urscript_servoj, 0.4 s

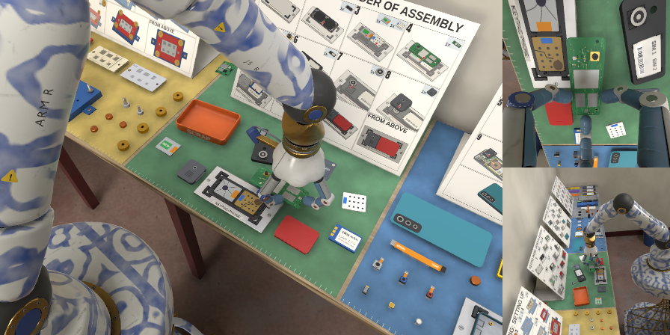R joints -17 39 -34 113 35 39 -16, 479 -76 31, 0 1 -100, 91 -41 0, 43, tips 0 -30 133, 26 15 133, -25 14 133. Torso joints 538. Base. Camera 141 -272 647, 44 39 -81, 65 -76 -1
servoj([-0.2942, 0.6893, -0.5959, 1.9658, 0.6168, 0.6774, -0.2730])
rq_move(178)
set_thumb([0.000, -0.030, 0.133])
set_index([0.026, 0.015, 0.133])
set_middle([-0.025, 0.014, 0.133])
set_torso([0.538])
set_base([0.000, 0.000, 0.0000])

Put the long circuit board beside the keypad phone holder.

servoj([-0.2207, 0.7667, -0.5693, 1.8701, 0.6363, 0.6905, -0.3070])
rq_move(204)
set_thumb([0.000, -0.025, 0.131])
set_index([0.021, 0.010, 0.130])
set_middle([-0.020, 0.011, 0.130])
